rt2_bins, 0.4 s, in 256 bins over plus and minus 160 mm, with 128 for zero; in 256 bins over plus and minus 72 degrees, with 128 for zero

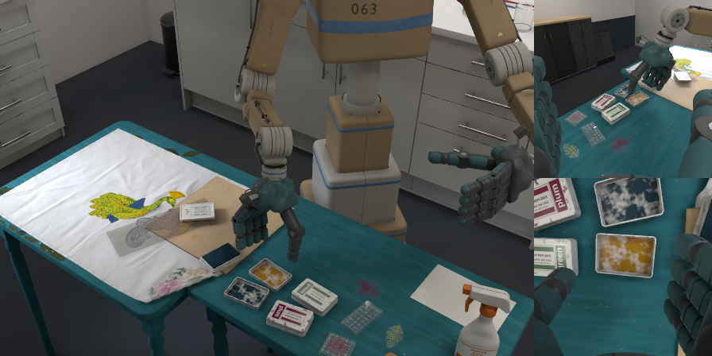R 559 -378 91, 31 -9 -95, -74 -65 -18, 108, tips 0 -69 181, 43 66 183, 14 66 183, -14 66 183, -43 66 183. L 643 30 305, 0 -100 -9, -100 1 -2, 156, tips 0 97 180, 43 -93 183, 14 -93 183, -14 -93 183, -43 -93 183. Camera 1686 -539 1147, -79 11 -60, 14 99 -1

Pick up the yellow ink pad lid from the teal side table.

0 142 123 108 134 149 127 77 128 128 128 128 128 128 128 128 128 128 128 128 128 128 128 128 128 128 128 128 128 0 128 128 128 128 128 128 128 128 128 128 128 128 128 128 128
